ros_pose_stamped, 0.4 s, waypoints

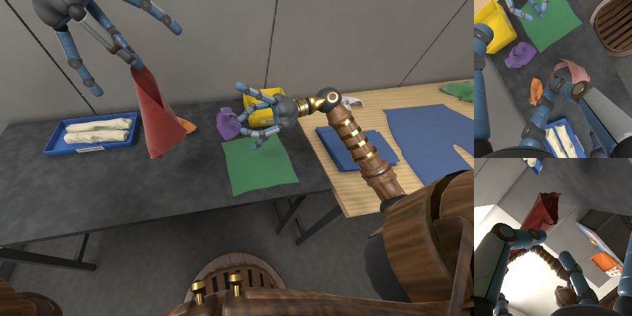R 552 -114 213, 1 97 -22, -100 0 0, 35, tips 0 -27 178, 146 0 158, 0 27 178, -145 0 158. L 560 142 444, 1 -42 -91, -97 -21 9, 0, tips 0 8 181, 115 0 177, -2 -8 183, -116 0 177. Base. Head -10 54. Camera 107 -13 649, 58 -10 -81, -17 -99 0
right_pose: {position: {x: 0.5516, y: -0.1137, z: 0.2130}, orientation: {x: -0.552, y: 0.554, z: 0.439, w: 0.442}}
right_gripper: {position: 0.0348}
right_thumb: {thumb_x: 0.0000, thumb_y: -0.0273, thumb_z: 0.1783}
right_index: {index_x: 0.1455, index_y: 0.0001, index_z: 0.1581}
right_middle: {middle_x: -0.0001, middle_y: 0.0272, middle_z: 0.1784}
right_ring: {ring_x: -0.1454, ring_y: 0.0002, ring_z: 0.1582}
left_pose: {position: {x: 0.5598, y: 0.1419, z: 0.4442}, orientation: {x: 0.764, y: -0.608, z: 0.137, w: 0.167}}
left_gripper: {position: 0.0000}
left_thumb: {thumb_x: 0.0000, thumb_y: 0.0083, thumb_z: 0.1805}
left_index: {index_x: 0.1155, index_y: -0.0001, index_z: 0.1771}
left_middle: {middle_x: -0.0017, middle_y: -0.0083, middle_z: 0.1831}
left_ring: {ring_x: -0.1158, ring_y: 0.0001, ring_z: 0.1771}
base: {forward: 0.0000, left: 0.0000, turn_left: 0.000}
head: {pan: -0.172, tilt: 0.942}

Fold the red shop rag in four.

right_pose: {position: {x: 0.5377, y: -0.0606, z: 0.2178}, orientation: {x: -0.538, y: 0.548, z: 0.449, w: 0.458}}
right_gripper: {position: 0.0166}
right_thumb: {thumb_x: 0.0000, thumb_y: -0.0193, thumb_z: 0.1744}
right_index: {index_x: 0.1383, index_y: 0.0001, index_z: 0.1639}
right_middle: {middle_x: 0.0002, middle_y: 0.0146, middle_z: 0.1724}
right_ring: {ring_x: -0.1386, ring_y: 0.0003, ring_z: 0.1642}
left_pose: {position: {x: 0.5605, y: 0.1406, z: 0.4440}, orientation: {x: 0.708, y: -0.673, z: 0.147, w: 0.157}}
left_thumb: {thumb_x: 0.0000, thumb_y: -0.0089, thumb_z: 0.1709}
left_index: {index_x: 0.1160, index_y: -0.0001, index_z: 0.1774}
left_middle: {middle_x: 0.0004, middle_y: 0.0185, middle_z: 0.1679}
left_ring: {ring_x: -0.1160, ring_y: 0.0001, ring_z: 0.1772}
base: {forward: 0.0000, left: -0.0001, turn_left: 0.000}
